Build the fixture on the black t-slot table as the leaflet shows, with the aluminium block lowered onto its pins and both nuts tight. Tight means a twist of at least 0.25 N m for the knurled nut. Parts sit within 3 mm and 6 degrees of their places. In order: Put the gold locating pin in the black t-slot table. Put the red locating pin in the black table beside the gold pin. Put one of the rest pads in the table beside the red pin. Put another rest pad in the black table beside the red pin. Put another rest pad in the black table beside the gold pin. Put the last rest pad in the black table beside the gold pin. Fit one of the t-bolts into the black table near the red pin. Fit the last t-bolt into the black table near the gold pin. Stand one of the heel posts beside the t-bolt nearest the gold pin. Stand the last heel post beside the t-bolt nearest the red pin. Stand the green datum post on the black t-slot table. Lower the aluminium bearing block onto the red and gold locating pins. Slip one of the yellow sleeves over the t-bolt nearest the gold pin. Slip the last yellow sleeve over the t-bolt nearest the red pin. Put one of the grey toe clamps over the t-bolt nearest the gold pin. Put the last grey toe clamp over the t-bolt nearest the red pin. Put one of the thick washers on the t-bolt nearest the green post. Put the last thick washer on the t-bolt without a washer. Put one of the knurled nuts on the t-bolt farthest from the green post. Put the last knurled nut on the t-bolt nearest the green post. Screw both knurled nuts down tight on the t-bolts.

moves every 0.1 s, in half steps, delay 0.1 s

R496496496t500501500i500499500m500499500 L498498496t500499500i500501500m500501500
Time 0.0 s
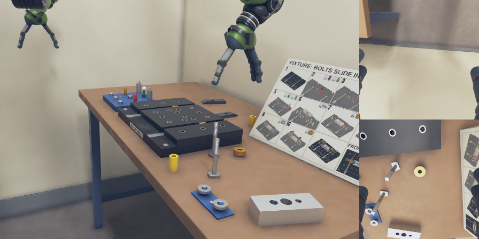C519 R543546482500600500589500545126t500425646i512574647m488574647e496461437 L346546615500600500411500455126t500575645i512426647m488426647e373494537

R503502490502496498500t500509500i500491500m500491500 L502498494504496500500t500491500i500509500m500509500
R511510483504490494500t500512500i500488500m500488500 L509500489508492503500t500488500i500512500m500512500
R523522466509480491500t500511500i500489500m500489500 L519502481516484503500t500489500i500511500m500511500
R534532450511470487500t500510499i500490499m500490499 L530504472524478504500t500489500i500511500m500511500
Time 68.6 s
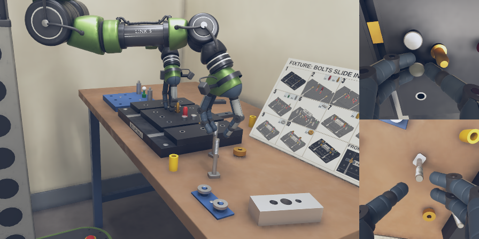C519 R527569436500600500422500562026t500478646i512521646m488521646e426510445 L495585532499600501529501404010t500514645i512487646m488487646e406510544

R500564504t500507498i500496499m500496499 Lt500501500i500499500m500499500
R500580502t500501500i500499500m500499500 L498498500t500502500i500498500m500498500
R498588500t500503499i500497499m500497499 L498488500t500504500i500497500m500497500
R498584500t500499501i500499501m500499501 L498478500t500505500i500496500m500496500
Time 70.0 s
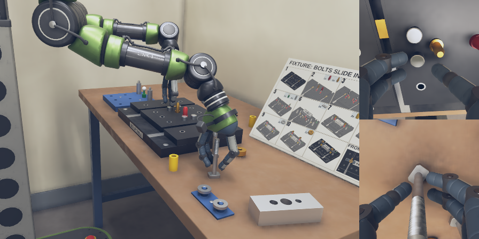C519 R527592436500600500421500562018t500482646i512517646m488517646e430511445 L495580532499600501529501404030t500524645i512478647m488477647e405510544

Rt500505500i500496500m500496500 L491460517500524498500i500497500
Rt500505500i500496500m500496500 L486468525500534500500t500501500
Rt500505500i500496500m500496500 L484480531500542500500
Rt500499500i500496500m500496500 L484488533500546500500
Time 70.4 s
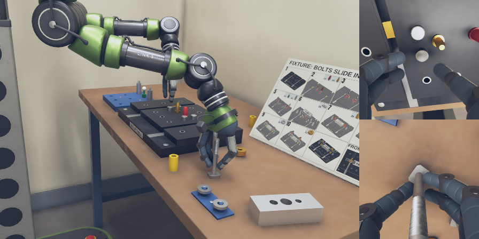C519 R527592436500600500421500562008t500488646i512513646m488513646e430511445 L494575534499600501519501402035t500527646i512474647m488474647e405510545

Ri500501500m500495500 L483494535498548500500
R498496500t500499499 L481498535500550500500
R496484504m500495500 L481498535500550496500
R489470509500498500500t500504499i500497499m500499499 L482498533503548490500
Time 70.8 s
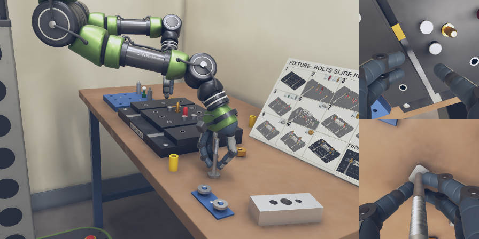C519 R527591436500600500421500562006t500487646i512513647m488508646e430511445 L491573540500600501492501400036t500527646i512474647m488474647e407510546

R474460528500494500500t500509497i500492498m500496498 L482498533503546484500
R456454549500490502500t500513494i500489496m500493496 L480498531503544482500
R439452570500488504500t500508496i500493497m500496498 L480498533505544480500
R428452583500486506500t500503499i500497499 L480500531508544478500
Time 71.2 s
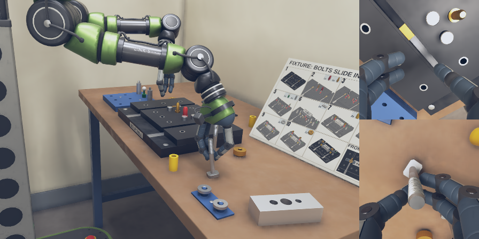C519 R524586440500600500420500560000t500494643i512507645m488504645e426510444 L489573545507600501467504406036t500527646i512474647m488474647e406510546

R421454591502486506500t500503500i500498500m500497499 L482500531510544479500
R419454594502486506500t500498503i500500502m500500502 L482500531512544479500
R417454594502486506500t500499503 L482498531513544481500
R417454594501486508500t500497501i500502501m500502501 L482498531515542481500
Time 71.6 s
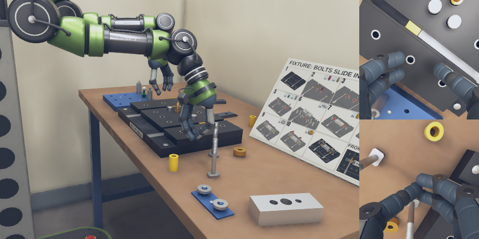C519 R512579454497600499415498553000t500495644i512505645m488504645e417508438 L486573550520598502445513417036t500527646i512474647m488474647e401511546

R417456594501484508500t500505498i500497499m500496498 L482498531517542481500
R417458596501484508500t500510495i500492497m500491496 L482500531519542483500
R417472598503484508500t500513494i500490496m500489495 L482500531521544487500
R417490594503486508500 L482500531521544491500
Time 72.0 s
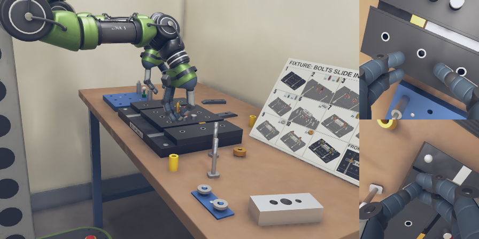C519 R499572469494600498411495546000t500496644i512505646m488503646e417507428 L484573555531595505430526434036t500527646i512474647m488474647e395511545

R430522581504488506500t500510495m500491496 L482498531523544494500
R448552560502490506500 L482498533522544496500
R469564538 L484498533524542496500
R483560519 L484500533524542500500
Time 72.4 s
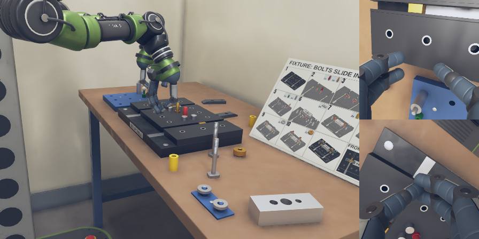C519 R488572481491600499409493540000t500497644i512503645m488502646e423507423 L482573560536593507419535454036t500527646i512474647m488474647e392512544

R491540507 L482500533524542502500
L482498533524544506500
L482498533523544510500
L484496533521544512500
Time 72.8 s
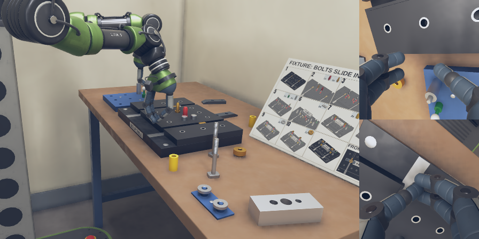C519 R485581485490599499408491538000t500497644i512503645m488502646e425508424 L479573566539592510410540483036t500527646i512474647m488474647e389512543

L486498533521542516500
L486498533519542517500
L486498533517542517500
L484498533515544519500
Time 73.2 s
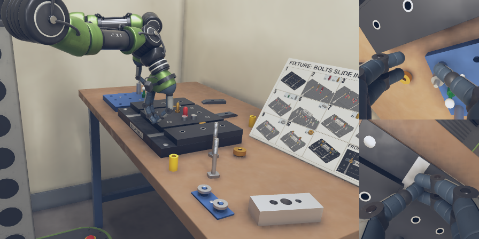C519 R485581485490599499408491538000t500497644i512503645m488502646e425508424 L477573572534593511406533510036t500527646i512474647m488474647e390512543

L484498533513542521500
L484498531510542523500
L486498531508542525500
L486498531504542524500
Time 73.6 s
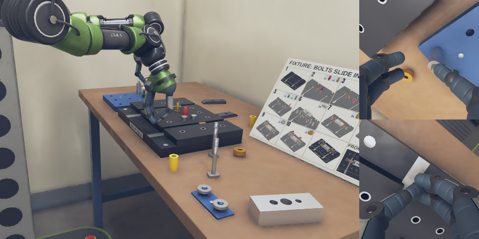C519 R485581485490599499408491538000t500497644i512503645m488502646e425508424 L474573577527596511409521534036t500527646i512474647m488474647e392512544

L488498531502542524500
L486498531500544524500
L486498531498544524500
L486496531498544522500
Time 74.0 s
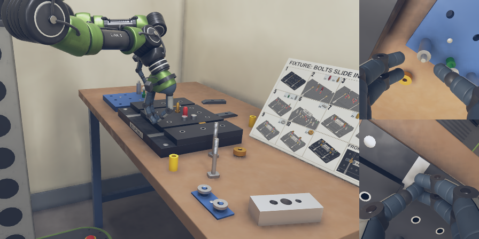C519 R485581485490599499408491538000t500497644i512503645m488502646e425508424 L472573582515599507417509556036t500527646i512474647m488474647e395511545

L486498533497544520500
L486498533495544518500
L484498533495546516500
L484498533497548512500
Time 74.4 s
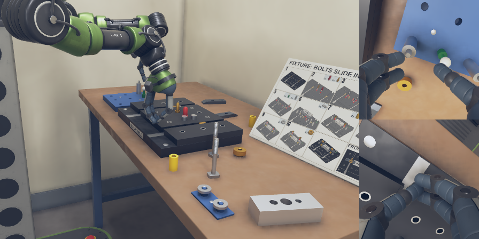C519 R485581485490599499408491538000t500497644i512503645m488502646e425508424 L470573587505600502433501574036t500527646i512474647m488474647e397511546

L484498533500550506500
L482498533500550502500
L481498535500550500500
L481498535502548500500
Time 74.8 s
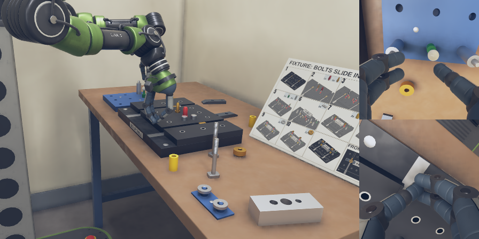C519 R485581485490599499408491538000t500497644i512503645m488502646e425508424 L467573593500600500456500590036t500527646i512474647m488474647e395511545

L483498535502548498500
L483498535502548498500
L483498535500550498500
L481498535500550500500
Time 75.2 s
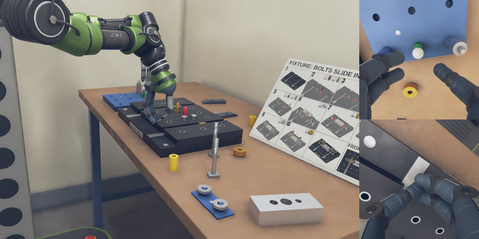C519 R485581485490599499408491538000t500497644i512503645m488502646e425508424 L465572599500600500482500598036t500527646i512474647m488474647e390512544

L481498535500550500500
L482498533502550498500
L482498533502550498500
L482498533502548498500
